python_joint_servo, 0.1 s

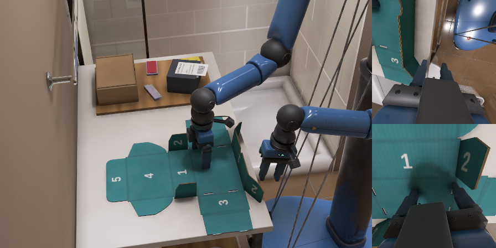R joints -24 14 79 -1 -90 24, 488 -38 865, 4 0 -100, -1 -100 0, 88. L joints -16 -22 121 -1 -89 -85, 332 148 901, 18 -4 -98, -97 18 -19, 36. Torso joints 792. Base. Camera 866 1162 2057, -20 -74 -64, -96 29 -3
right.servo_j([-0.418, 0.237, 1.372, -0.016, -1.579, 0.424])
right.gripper.move(0.088)
left.servo_j([-0.272, -0.375, 2.109, -0.015, -1.548, -1.485])
left.gripper.move(0.036)
torso.move(0.792)
base.move(0.000, 0.000, 0.000)

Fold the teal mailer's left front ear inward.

right.servo_j([-0.420, 0.237, 1.338, -0.015, -1.542, 0.416])
left.servo_j([-0.144, -0.356, 2.071, 0.007, -1.646, -1.610])
left.gripper.move(0.069)
torso.move(0.791)
